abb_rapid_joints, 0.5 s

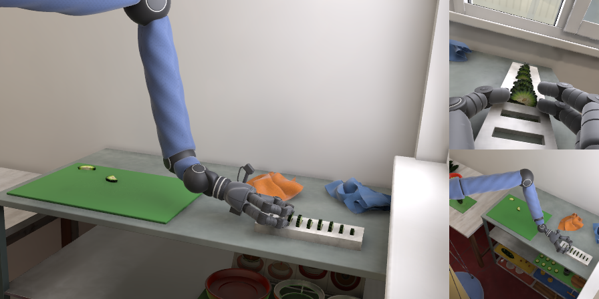R joints -47 93 -44 84 -67 -33 -28, -205 -1073 41, -76 -61 -22, -65 75 16, 42, tips 0 -33 159, 15 29 160, -15 32 161. Torso joints 865. Base. Camera -1106 -301 515, 82 -51 -26, -52 -85 5
MoveAbsJ [-47.5,93.1,-44.3,83.5,-67.3,-32.7,-28.1], vmax, fine, tool0;
g_MoveTo 41.5;
Set_thumb [0.0,-33.2,158.8];
Set_index [15.2,29.4,159.6];
Set_middle [-15.2,32.1,160.7];
Set_torso [865.1];
Set_base [0.0,0.0,0.0];

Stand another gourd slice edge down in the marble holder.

MoveAbsJ [-47.4,93.5,-44.4,84.1,-67.5,-32.5,-27.5], vmax, fine, tool0;
g_MoveTo 49.9;
Set_thumb [0.0,-36.9,159.3];
Set_index [15.2,33.2,159.6];
Set_middle [-15.2,37.5,163.2];
